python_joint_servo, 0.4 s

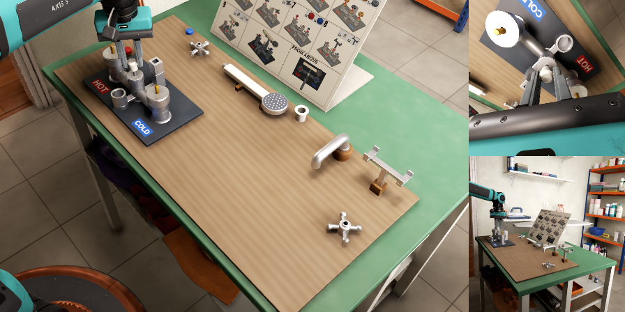R joints -31 -6 108 0 78 -30, 519 270 125, 0 0 -100, -87 50 0, 22. Camera 198 -506 790, 39 49 -78, 79 -61 1
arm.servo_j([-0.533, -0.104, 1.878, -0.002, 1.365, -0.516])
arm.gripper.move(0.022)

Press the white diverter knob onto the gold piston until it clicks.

arm.servo_j([-0.531, -0.102, 1.891, -0.002, 1.350, -0.518])
arm.gripper.move(0.013)
